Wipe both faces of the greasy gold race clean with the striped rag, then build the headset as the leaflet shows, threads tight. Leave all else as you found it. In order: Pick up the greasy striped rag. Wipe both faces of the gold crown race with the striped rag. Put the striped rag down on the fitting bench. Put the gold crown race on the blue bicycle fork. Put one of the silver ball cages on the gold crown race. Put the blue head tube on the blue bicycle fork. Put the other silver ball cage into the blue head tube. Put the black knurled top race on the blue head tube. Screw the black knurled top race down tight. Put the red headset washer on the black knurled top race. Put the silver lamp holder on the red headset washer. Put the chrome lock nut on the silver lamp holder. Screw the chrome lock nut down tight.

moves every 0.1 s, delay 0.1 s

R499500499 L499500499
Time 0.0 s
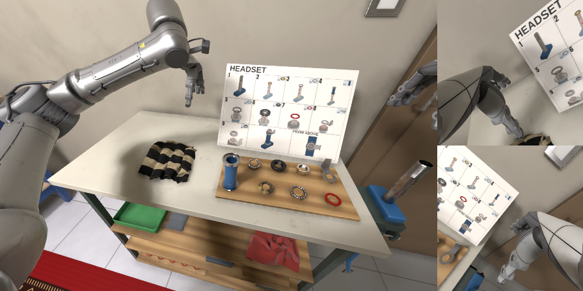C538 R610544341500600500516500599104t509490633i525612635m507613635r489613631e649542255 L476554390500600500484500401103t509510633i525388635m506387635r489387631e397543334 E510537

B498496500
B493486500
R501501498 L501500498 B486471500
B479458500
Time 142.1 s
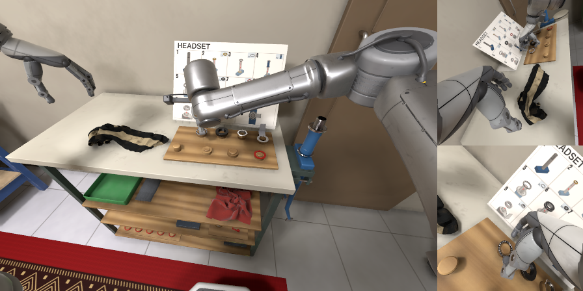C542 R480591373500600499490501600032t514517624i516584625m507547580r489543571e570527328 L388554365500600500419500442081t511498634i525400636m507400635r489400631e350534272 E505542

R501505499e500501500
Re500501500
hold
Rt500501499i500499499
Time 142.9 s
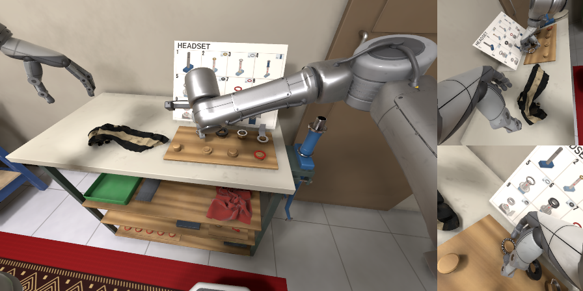C542 R480592373500600500490500600026t515521623i517580624m507547580r489543571e570527328 L388554365500600500419500442081t511498634i525400636m507400635r489400631e350534272 E505542

Ri501495500
Rt500501500i501495500
Ri501494500
Rt501505500i501495500
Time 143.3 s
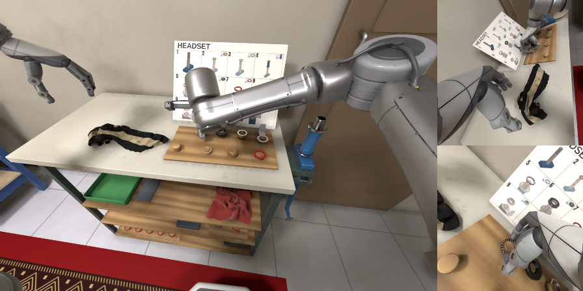C542 R480592373500600500490500600023t515522622i518575624m507547580r489543571e570527328 L388554365500600500419500442081t511498634i525400636m507400635r489400631e350534272 E505542

Rt500502499i500498499
Rt500505499i500496498m500500498r500500498
Rm500500496r500500497
Rt501506499i501495498r500500497
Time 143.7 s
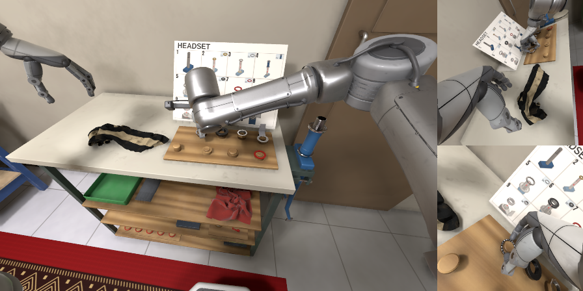C542 R480592373500600500490500600021t515523622i518573623m507547579r489544570e570527328 L388554365500600500419500442081t511498634i525400636m507400635r489400631e350534272 E505542

Ri501495499m500500497r500500497
Rm500500497r500501497
Rt500506499
hold
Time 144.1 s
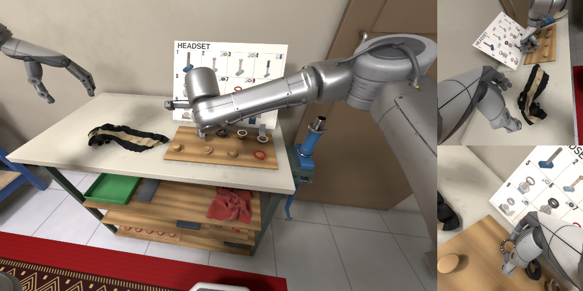C542 R480592373500600500490500600021t515523622i518573624m507547575r489544566e570527328 L388554365500600500419500442081t511498634i525400636m507400635r489400631e350534272 E505542

hold
R501500500
hold
R500498499
R500497499
R501495499t501507499i501493498m500500499r500500499
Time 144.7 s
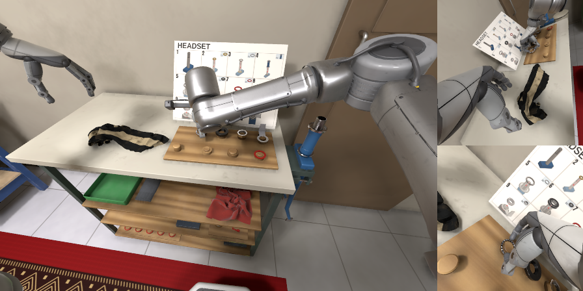C542 R480592373500600499490501600020t515524622i518573624m507547574r489545566e570527328 L388554365500600500419500442081t511498634i525400636m507400635r489400631e350534272 E505542

R502493499t501508498i501492497m500500498r500501498
R504485498t501509498i501491497m500500497r500501497
R508478496t501510498i501490496
R524473492t501511498m500501497r500501498e523481490
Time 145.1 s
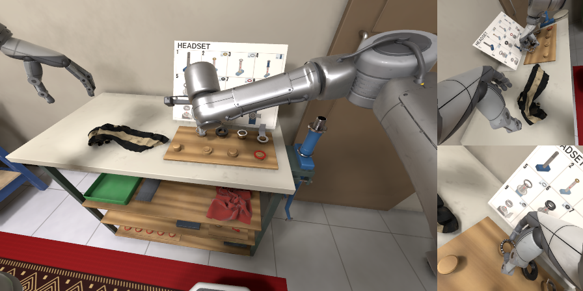C542 R481588373500600500490500600020t515524622i518573624m507547572r489545564e571525328 L388554365500600500419500442081t511498634i525400636m507400635r489400631e350534272 E505542

R540472488e539479484
R553470485e550479478
R558469483500500500500t501511497i502489496m500500498r500500498e554481473
R559468483t501511497e554482469
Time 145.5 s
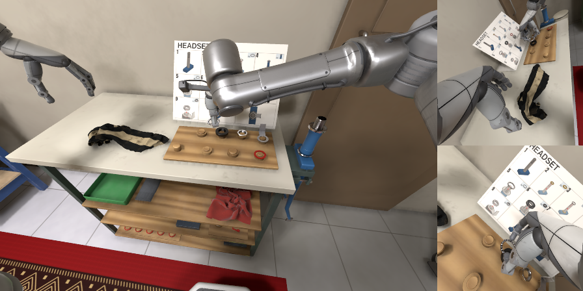C542 R497575368500600500490500600021t515524623i517573624m507548569r489546562e590515319 L388554365500600500419500442081t511498634i525400636m507400635r489400631e350534272 E505542

R559468482t501511497e552483465
R559467483t501511498e550484461
R560468482t501511498e548486457
R560471482t501511498e545490455
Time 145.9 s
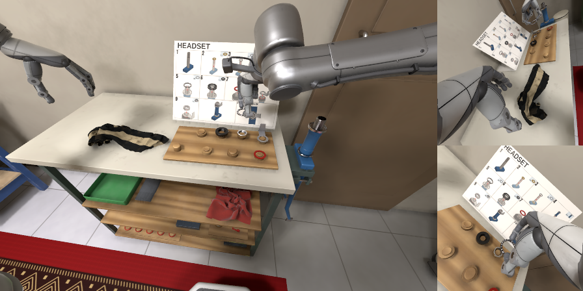C542 R518564363499600501490499600021t515524622i518573624m507548568r489546560e607511308 L387554365500600500419500442081t511498634i525400636m507400635r489400631e350534272 E505542

R561474482t501511497e543494453
R561480483t501511497e540498451
R560486483e537502451
R557492483e533506453
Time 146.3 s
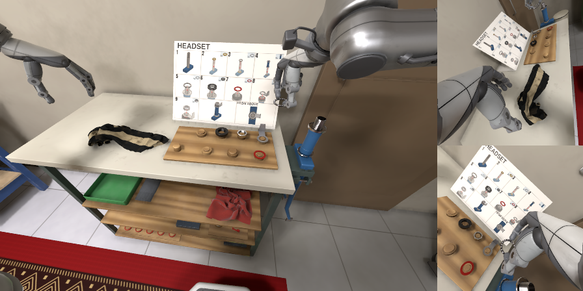C542 R545552355499600500490499600020t515524623i518573624m507548568r489546560e629509283 L387554365500600500419500442081t511498634i525400636m507400635r489400631e350534272 E505542

R552496485e527507457
R541499488
R529500491
R515500495
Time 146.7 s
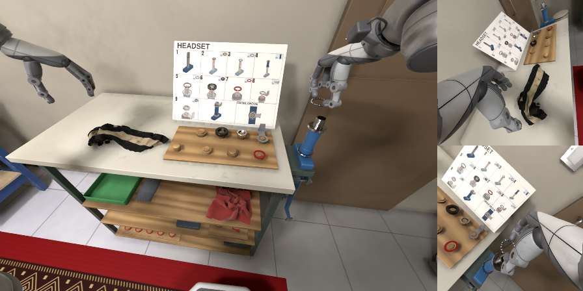C542 R564550350499600500490500600020t515524623i518573624m507548568r489546560e638511269 L387554365500600500419500442081t511498634i525400636m507400635r489400631e350534273 E505542

hold
hold
hold
hold
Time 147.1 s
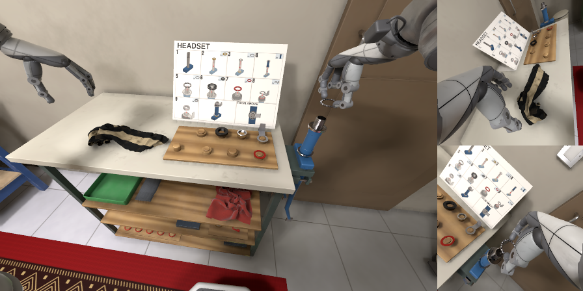C542 R566550350500600500490500600020t515524623i518573624m507548568r489546560e639511267 L387554365500600500419500442081t511498634i525400636m507400635r489400631e350534273 E505542

R500511498
R499521498
R499527498
R500527498
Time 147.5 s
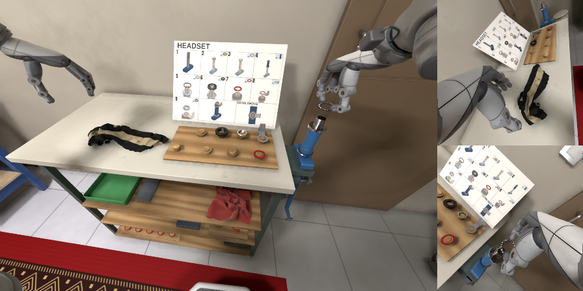C542 R566554349500600500490500600020t515524623i518573624m507548568r489546560e639513268 L387554365500600500419500442081t511498634i525400636m507400635r489400631e350534273 E505542

R500524498
R500521498
R500519499
R501516499
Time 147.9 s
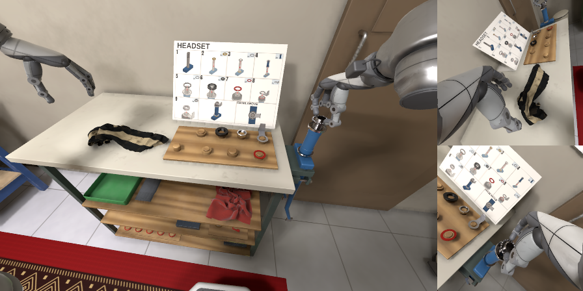C542 R566564349500600500490500600020t515524623i518573624m507548568r489546560e640517269 L387554365500600500419500442081t511498634i525400636m507400635r489400631e350534273 E505542

R499510499
R498504499
R499501500
R501501501
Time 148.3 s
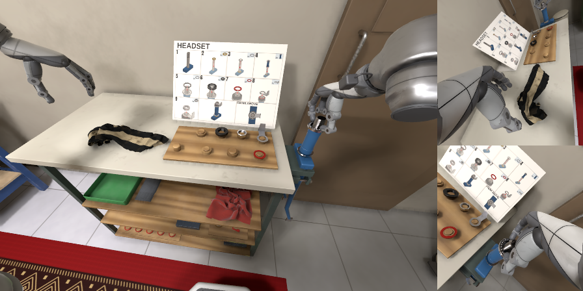C542 R565568349500600500490500600020t515524623i518573624m507548568r489546560e640518270 L387554365500600500419500442081t511498634i525400636m507400635r489400631e350534273 E505542

R503501501
R504501499
R503501497
R501502496
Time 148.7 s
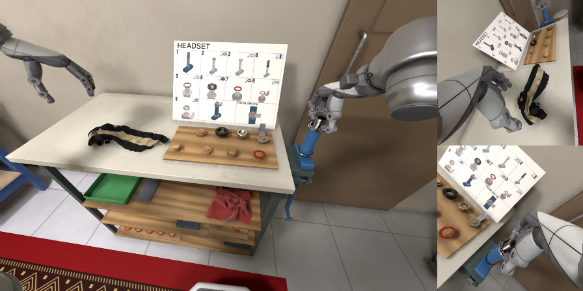C542 R566568350500600500490500600020t515524623i518573624m507548568r489546560e641518269 L387554365500600500419500442081t511498634i525400636m507400635r489400631e350534273 E505542

R499501496
R498501497
R497501499
R498501501
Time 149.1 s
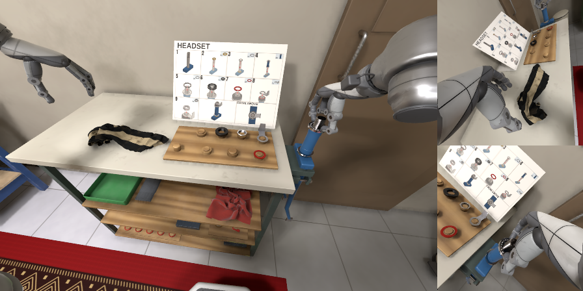C542 R566568349500600500490500600020t515524623i518573624m507548568r489546560e641518269 L387554365500600500419500442081t511498634i525400636m507400635r489400631e350534273 E505542

R500501501
R502501500
hold
hold
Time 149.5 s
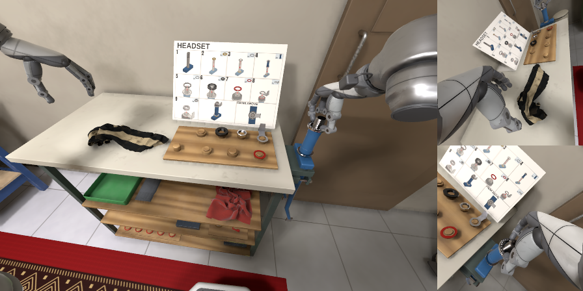C542 R566568349500600500490500600020t515524623i518573624m507548568r489546560e641518269 L387554365500600500419500442081t511498634i525400636m507400635r489400631e350534273 E505542

hold
Rt501506499i501494498
Rt500501500i500499500
Rt500499500i500501500
hold
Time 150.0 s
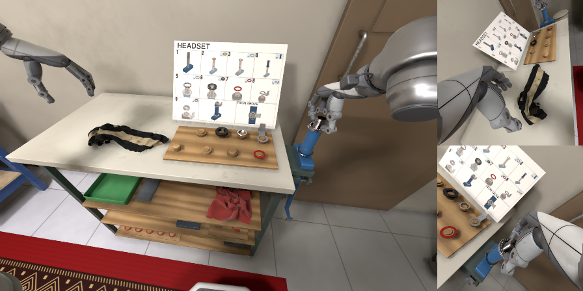C542 R566568349500600500490500600021t515524623i518573624m507548568r489546560e641518269 L387554365500600500419500442081t511498634i525400636m507400635r489400631e350534273 E505542

Rt500498500i500502500
Rt500498500i500503500
Rt499495500i499507500m500500501r500500501
Rt498492503i498512501m500499506r500498505
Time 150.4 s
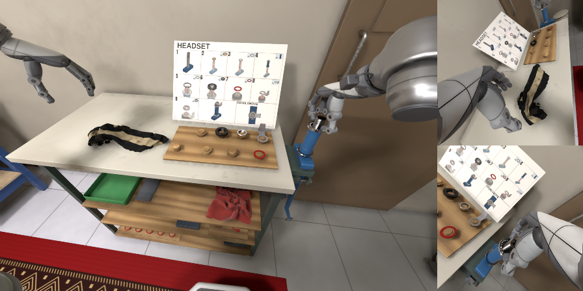C542 R566568349500600500490500600024t515522623i518575624m507548568r489546560e641518269 L387554365500600500419500442081t511498634i525400636m507400635r489400631e350534273 E505542

Rt499494503i499508501r500499506
Rt499498501i499504501m500500506r500499506
Rt500501499m500500507r500499506
Rr500499505
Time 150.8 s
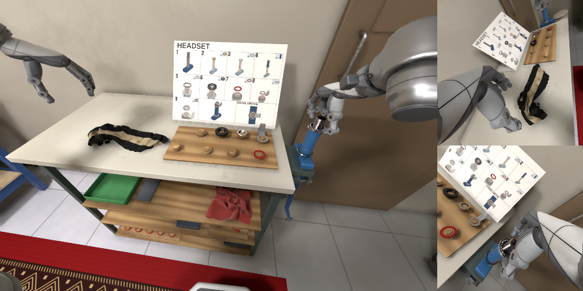C542 R566568349500600500490500600034t514516625i517584625m507547574r489545566e641518269 L387554365500600500419500442081t511498634i525400636m507400635r489400631e350534273 E505542

Rt500501499m500500504
Rm500500502
R500500499
R500498499e499494499
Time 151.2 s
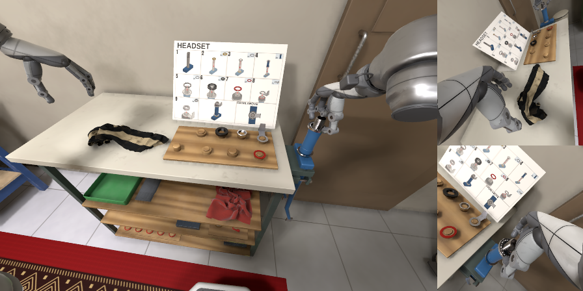C542 R566568349500600500490500600032t514517624i516584625m507547580r489544571e641518269 L387554365500600500419500442081t511498634i525400636m507400635r489400631e350534273 E505542

R501492499e498493499
R501482498
R501471498
R500461499
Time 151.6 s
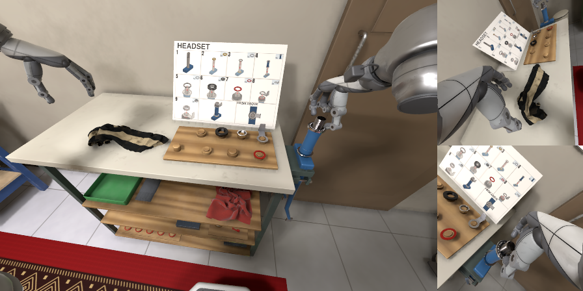C542 R566561349500600500490500600032t514517624i516584625m507547580r489544571e640515268 L387554365500600500419500442081t511498634i525400636m507400635r489400631e350534272 E505542

R500460499
R500467499
R501480499
R501491499
